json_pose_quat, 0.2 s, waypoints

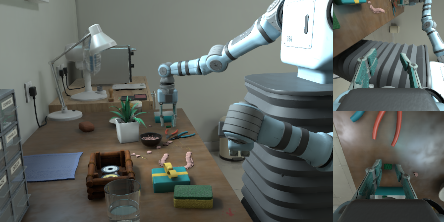R 393 -545 22, 0 -1 -100, 100 1 0, 35. L 282 116 165, -26 -88 -41, -12 -39 91, 60. Camera 534 895 430, -9 -97 -24, -99 10 -2
{"right": {"position": [0.393, -0.545, 0.022], "rotation": [0.001, 0.703, 0.711, -0.003], "gripper": 0.035}, "left": {"position": [0.282, 0.116, 0.165], "rotation": [0.539, 0.830, -0.123, -0.077], "gripper": 0.060}}

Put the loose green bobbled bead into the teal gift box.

{"right": {"position": [0.394, -0.545, 0.019], "rotation": [0.002, 0.704, 0.710, -0.003]}}
